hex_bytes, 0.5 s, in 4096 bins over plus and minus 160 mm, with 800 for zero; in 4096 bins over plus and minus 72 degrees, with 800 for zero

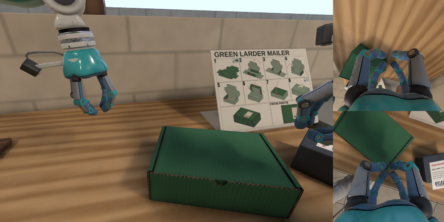R 229 133 221, -27 88 39, 92 36 -18, 16, tips 0 -16 120, 14 0 119, 0 14 119, -14 0 119. L -155 150 335, 11 99 -2, -97 11 22, 21, tips 0 19 120, 16 0 119, 0 -16 119, -16 0 119. Base. Head 7 25. Camera 1075, 0 42 91, 100 0 0

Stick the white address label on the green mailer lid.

90EBBD6F89868C8AF3C888007638598E98008808008E287F71C80087F8128A16E776181D927AF28009018879618008BA8006A08B96A38008B9800800800800800
